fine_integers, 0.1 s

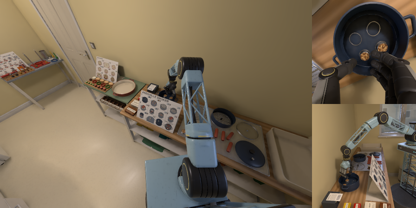R 895 -101 107, 3 -6 -100, 94 35 0, 40, tips 0 -33 176, 30 27 177, 0 30 178, -30 30 178. Base. Camera 18 193 933, 66 -9 -74, -13 -99 0
89504,-10069,10707,17534,25361,-597,3990,0,-3284,17625,3034,2668,17662,0,3035,17845,-3034,3049,17787,0,0,0

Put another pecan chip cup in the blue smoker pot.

86464,-11679,12786,18894,24489,-708,4025,0,-3296,17615,3034,2934,17746,0,3053,17839,-3034,3086,17777,20,0,-2
